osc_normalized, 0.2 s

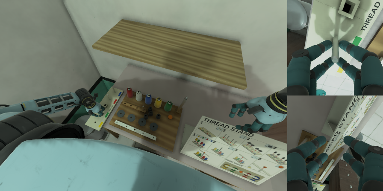R 361 -300 335, -1 0 -100, -91 -41 1, 29, tips 19 -23 131, 19 23 131, -19 23 131, -19 -23 131. L 283 401 58, -1 1 -100, 26 -96 -2, 11, tips 19 14 131, 19 -13 132, -19 -8 131, -19 9 131. Base. Head 18 58. Camera 118 22 731, 50 16 -85, 31 -95 0

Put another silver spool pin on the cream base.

[0.000, 0.000, 0.000, 0.000, 0.000, 0.000, 0.47, 0.000, 0.000, 0.000, 0.000, 0.000, 0.000, 0.000, 0.000, 0.000, 0.000, 0.000, 0.000, 0.000, 0.000, -0.002, 0.000, 0.000, 0.000, 0.60, 0.000, 0.007, 0.000, 0.000, -0.018, -0.007, 0.000, -0.043, 0.000, 0.000, 0.030, 0.001, 0.000, 0.000, 0.000, 0.000, 0.000]
